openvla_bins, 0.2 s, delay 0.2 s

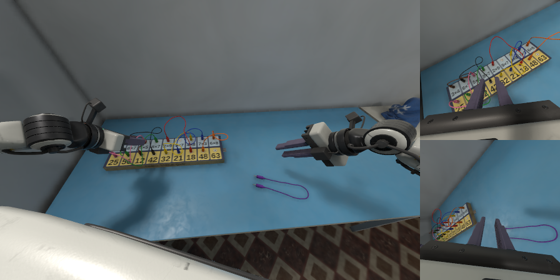R 275 40 527, -37 18 91, 69 71 14, 29. L -280 3 538, 17 7 98, 95 26 -19, 29. Base. Head 14 48. Camera 588, 0 -67 -74

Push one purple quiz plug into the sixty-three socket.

115 153 133 80 126 189 57 121 126 127 130 127 128 58 128 128 128 128 128
